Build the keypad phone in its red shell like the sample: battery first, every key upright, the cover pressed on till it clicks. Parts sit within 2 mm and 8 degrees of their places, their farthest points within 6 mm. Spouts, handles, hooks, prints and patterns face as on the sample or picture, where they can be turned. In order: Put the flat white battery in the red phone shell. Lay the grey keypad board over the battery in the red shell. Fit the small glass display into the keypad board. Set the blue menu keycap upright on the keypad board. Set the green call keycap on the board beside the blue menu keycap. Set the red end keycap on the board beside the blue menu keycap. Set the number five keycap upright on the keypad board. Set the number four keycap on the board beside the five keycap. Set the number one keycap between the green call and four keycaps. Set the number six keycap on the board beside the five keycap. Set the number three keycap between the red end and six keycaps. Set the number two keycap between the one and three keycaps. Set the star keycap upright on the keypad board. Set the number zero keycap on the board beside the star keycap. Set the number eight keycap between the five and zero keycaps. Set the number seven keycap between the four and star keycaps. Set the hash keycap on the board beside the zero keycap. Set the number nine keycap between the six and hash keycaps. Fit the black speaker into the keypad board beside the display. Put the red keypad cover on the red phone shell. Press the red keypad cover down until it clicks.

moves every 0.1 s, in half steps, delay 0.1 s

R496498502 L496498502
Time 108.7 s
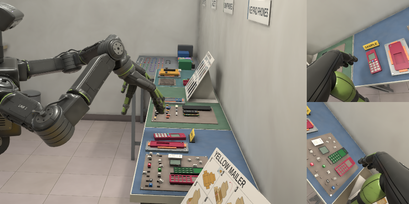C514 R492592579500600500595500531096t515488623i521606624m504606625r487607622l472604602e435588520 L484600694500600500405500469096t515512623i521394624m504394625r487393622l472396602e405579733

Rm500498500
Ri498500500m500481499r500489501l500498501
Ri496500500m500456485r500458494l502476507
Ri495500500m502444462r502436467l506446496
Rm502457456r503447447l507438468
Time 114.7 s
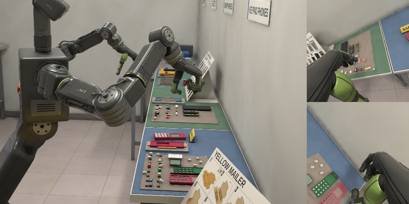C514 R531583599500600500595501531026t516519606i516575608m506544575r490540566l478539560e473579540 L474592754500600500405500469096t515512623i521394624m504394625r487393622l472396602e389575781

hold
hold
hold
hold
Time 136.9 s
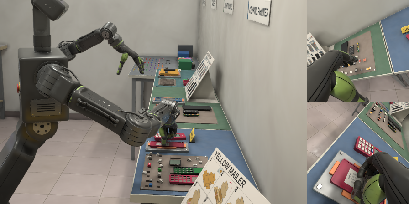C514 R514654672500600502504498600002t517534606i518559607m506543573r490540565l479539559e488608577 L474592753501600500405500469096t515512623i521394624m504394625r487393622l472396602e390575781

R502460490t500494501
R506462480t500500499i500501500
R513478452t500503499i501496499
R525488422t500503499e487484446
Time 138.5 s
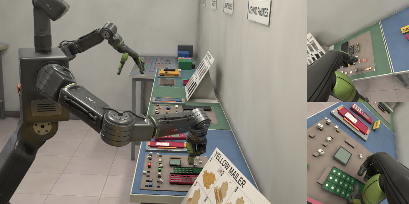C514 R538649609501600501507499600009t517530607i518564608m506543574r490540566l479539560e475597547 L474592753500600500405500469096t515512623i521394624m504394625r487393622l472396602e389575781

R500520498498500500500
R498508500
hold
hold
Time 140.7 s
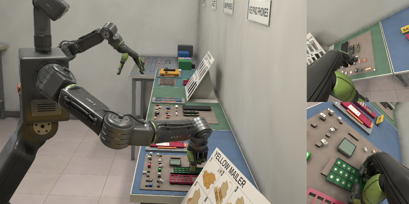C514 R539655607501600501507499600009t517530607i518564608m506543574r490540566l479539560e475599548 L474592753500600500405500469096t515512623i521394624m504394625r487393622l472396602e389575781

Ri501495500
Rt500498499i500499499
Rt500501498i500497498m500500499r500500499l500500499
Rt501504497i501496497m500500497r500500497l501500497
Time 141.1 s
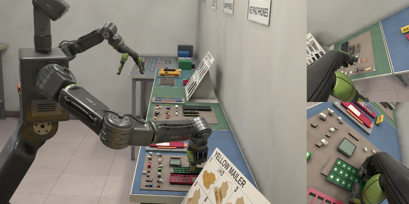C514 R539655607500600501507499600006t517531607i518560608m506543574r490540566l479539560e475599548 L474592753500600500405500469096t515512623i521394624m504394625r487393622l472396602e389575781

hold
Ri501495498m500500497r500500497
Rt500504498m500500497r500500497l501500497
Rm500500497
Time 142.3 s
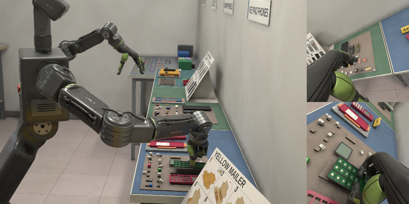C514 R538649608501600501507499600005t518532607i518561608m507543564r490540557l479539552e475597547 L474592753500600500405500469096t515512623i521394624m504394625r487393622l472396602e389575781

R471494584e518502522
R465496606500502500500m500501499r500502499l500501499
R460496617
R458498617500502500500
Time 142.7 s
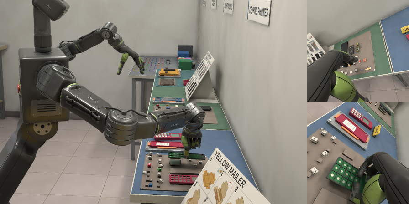C514 R533647625500600500508500600006t518532607i518561608m507544563r490541556l478541552e478598551 L474592753500600500405500469096t515512623i521394624m504394625r487393622l472396602e389575781

R460498615
R460498617502502500500
R460496617e531512570
R460498611500502500500e529508574
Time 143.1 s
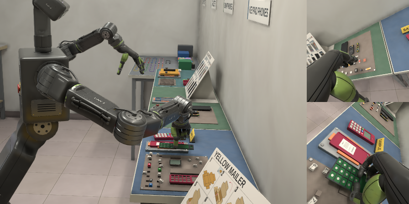C514 R524647650500600501509499600006t518532607i518561608m506545562r490543556l478541551e485601563 L474592754500600500405500469096t515512623i521394624m504394625r487393622l472396602e389575781

R467500592500502498500e523508566
R477506568e513512552
R486520534e504514530
R494526510
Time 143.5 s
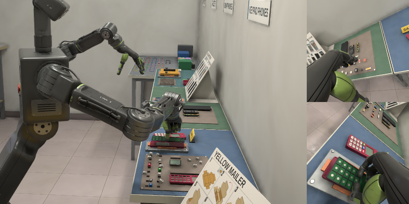C514 R518647671500600500510500600006t518532607i518561608m506545562r490543556l478541551e490603576 L474592754500600500405500469096t515512623i521394624m504394625r487393622l472396602e389575781

R498520496
R498506496
hold
hold
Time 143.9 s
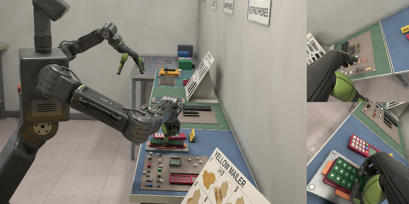C514 R517652672500600501510499600006t518532607i518561608m506545562r490543556l478541551e489605578 L474592753500600500405500469096t515512623i521394624m504394625r487393622l472396602e390575781

hold
hold
hold
hold
R500498496
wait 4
R498500498
R498504498502498498500
R498508498502496496500
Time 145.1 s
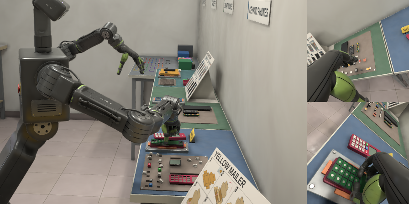C514 R517652672500600501510499600006t518532607i518561608m506545562r490543556l478541551e489605578 L474592754500600500405500469096t515512623i521394624m504394625r487393622l472396602e389575781

R498506496502496496500
hold
R498502498
hold
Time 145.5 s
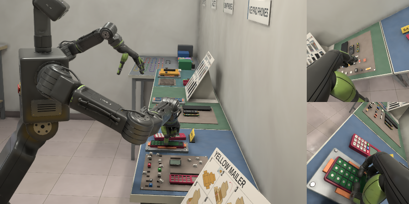C514 R517653672502600502508498600006t518532607i518561608m506545562r490543556l478541551e489606577 L474592754501600500405500469096t515512623i521394624m504394625r487393622l472396602e389575781

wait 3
Rt500501499i501497498
Rt501500500i500499500
Rt500498500i500502500
Rt500496501i500503500
Rt500497500i500503500
Rt500499500
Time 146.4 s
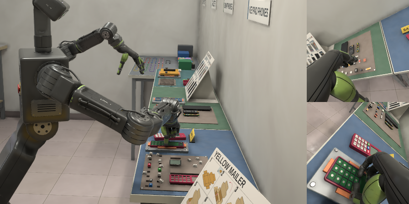C514 R517653672502600502508498600009t518530607i518562608m506545562r490543556l478541551e489606577 L474592754500600500405500469096t515512623i521394624m504394625r487393622l472396602e389575781

hold
hold
R500484496
R500470496t499495500i499507500m500499502r500499501l500499501
R500466488t498487502i498514500m500499506r500497503l501498503
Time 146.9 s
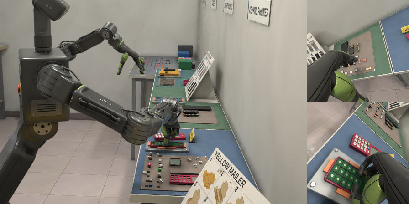C514 R517653672502600502508498600010t518529607i518564608m506545562r490543556l478541551e489606577 L474592754500600500405500469096t515512623i521394624m504394625r487393622l472396602e389575781

R502474472t498487502r500498506l500499505
R509486438t498492500i498508499m500500506r500499504l500499504
R515494406500498502500m500500506r500500503l500500502
R516498384t500500499m500500505r500500502l500500503
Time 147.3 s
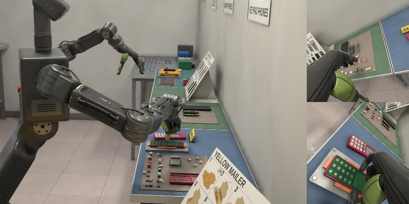C514 R518647666503600502508498600029t516516608i516577608m506544568r490540561l478540555e488603571 L474592754500600500405500469096t515512623i521394624m504394625r487393622l472396602e389575781

R518498378500500502500m500500504
R518500376498500502500r500500502e463476427
R516500382r500500502l501500502e463474435
R513506406498500502500r500500502
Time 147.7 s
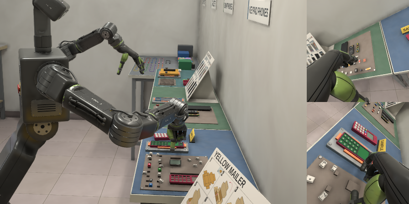C514 R522647640501600502507498600030t516516607i516578607m506544574r490540563l478540558e480600554 L474592753501600500405500469096t515512623i521394624m504394625r487393622l472396602e389575781

R509514432r500500502
R504524466r500500502
R500528488
R498518498
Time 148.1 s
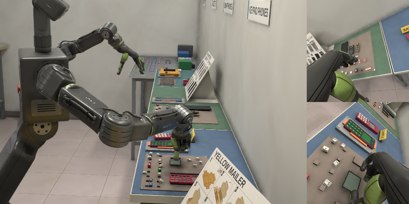C514 R525650625501600501507499600030t516516607i516578607m506544574r490540565l479539559e474598546 L474592753500600500405500469096t515512623i521394624m504394625r487393622l472396602e389575781

R498504500
hold
hold
R498498500
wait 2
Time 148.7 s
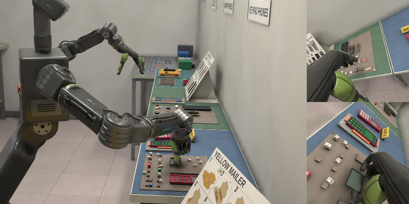C514 R525653625501600501507499600030t516516607i516578607m506544574r490540566l479539559e474599546 L474592753500600500405500469096t515512623i521394624m504394625r487393622l472396602e389575781

hold
hold
R498498500
R498498502
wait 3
R498502500
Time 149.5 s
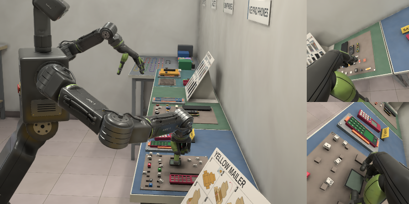C514 R525653625501600501507499600030t516516607i516578607m506544574r490540566l479539559e474599547 L474592753500600500405500469096t515512623i521394624m504394625r487393622l472396602e389575781

R498508500
R498510498500498502500
R498508498
hold
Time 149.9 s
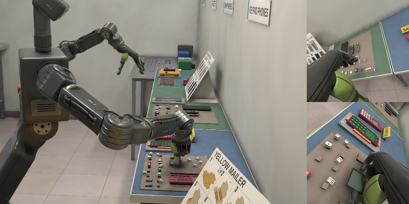C514 R525655625500600501506499600030t516516607i516578607m506544574r490540566l479539559e474600547 L474592753500600500405500469096t515512623i521394624m504394625r487393622l472396602e389575781

R498500500
Rt500503499i500495500
hold
Rt501506499i501495500
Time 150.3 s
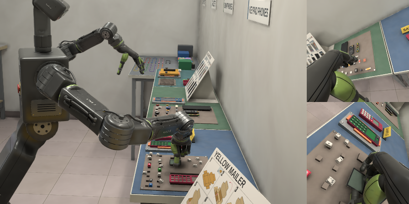C514 R525655625500600501506499600027t516517607i516576607m506544574r490540566l479539559e475600547 L474592753500600500405500469096t515512623i521394624m504394625r487393622l472396602e389575781

Ri501495500
Rt500502500i500498500
Rt500504499i501496499m500500497r500500497l500500498
Ri501495498
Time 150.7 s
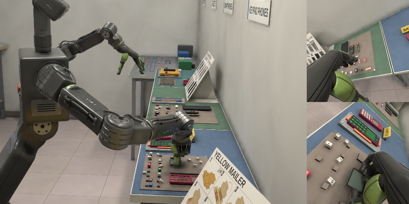C514 R525655625500600501506499600025t516518607i516574608m506544574r490540566l479539559e475600547 L474592753500600500405500469096t515512623i521394624m504394625r487393622l472396602e389575781

Rt500505498i501494498m500500497l501500497
Rm500500497r500500497
Rm500500497l501501498
Rm500500497r500500497l500500498
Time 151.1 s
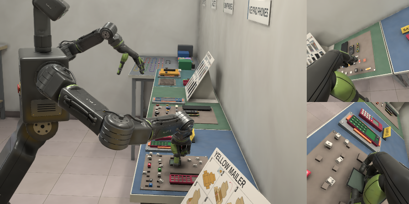C514 R525655625500600501506499600025t516519607i517574608m507544570r491540562l479539556e475600547 L474592753500600500405500469096t515512623i521394624m504394625r487393622l472396602e389575781

hold
R498492498m500500497r500500497l500500498
R498482498
R498464500
R498454504t500505499m500500497r499501498l500501498
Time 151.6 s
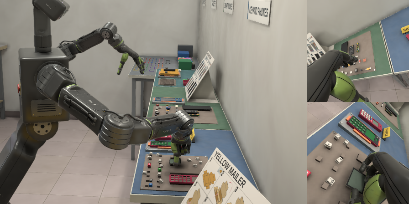C514 R525654625500600501506499600025t517519607i517574608m507544566r491540559l479540554e474599547 L474592753500600500405500469096t515512623i521394624m504394625r487393622l472396602e389575781

R500462518
R499478538
R499490572
R499494598m500501499r500501499l500501499e543510563
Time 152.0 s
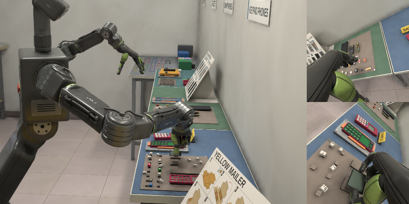C514 R525647629500600501506499600025t516519607i517574608m507544563r490541557l479541552e477598549 L474592753500600500405500469096t515512623i521394624m504394625r487393622l472396602e389575781

R498498610
R498498612500498498500
R496498612r500502499
R497496606
